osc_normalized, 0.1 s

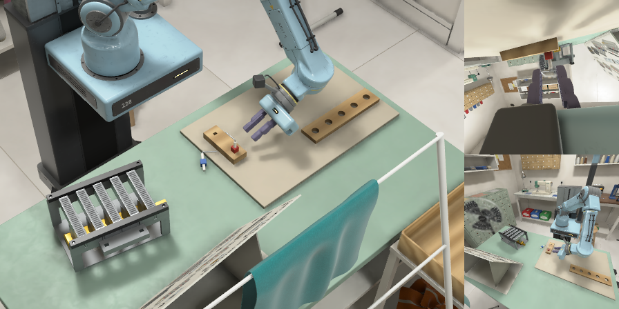R 538 58 63, -12 -86 -49, 99 -14 0, 22. Camera 1407 -803 1369, -48 45 -75, 66 75 3

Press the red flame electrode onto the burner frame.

[0.010, -0.021, 0.018, 0.140, -0.053, -0.202, 0.40]
